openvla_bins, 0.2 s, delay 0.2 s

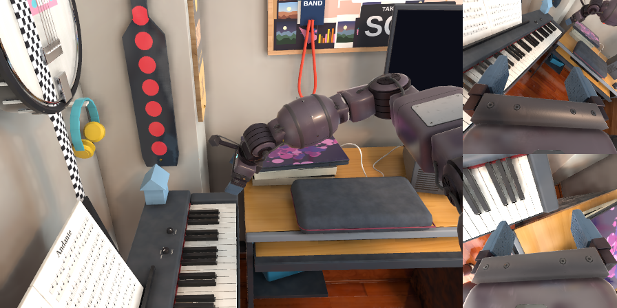R 10 62 1180, -36 57 74, 13 -76 64, 94. L 62 317 486, -40 -22 89, 84 -49 25, 94. Camera 798, -4 -87 -49

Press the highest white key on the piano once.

done
